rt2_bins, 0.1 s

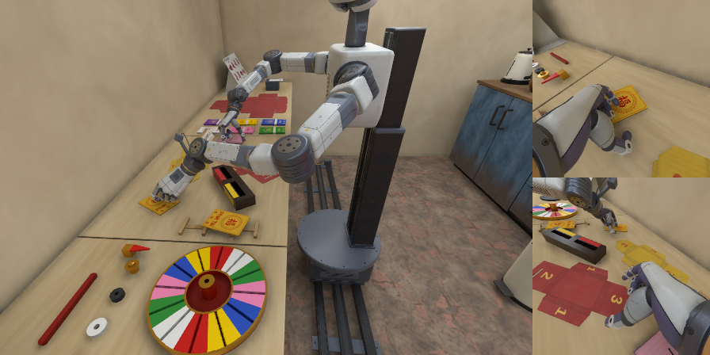R 526 29 61, -34 36 -87, 73 68 0, 57, tips 15 -2 124, 15 96 125, 6 44 74, -10 40 66, -21 39 60. L 697 369 11, 41 -28 -86, -56 -83 0, 37, tips 15 -11 114, 15 -83 114, 6 -44 74, -10 -40 66, -21 -39 59. Base. Camera 268 1039 525, 10 -84 -54, -99 -9 -4

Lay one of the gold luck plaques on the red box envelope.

0 128 128 128 128 128 128 102 128 128 128 128 128 128 128 128 128 128 128 128 128 128 128 128 128 131 128 128 128 154 128 130 131 128 125 132 128 128 128 128 128 128 128 128 128 128 128 128
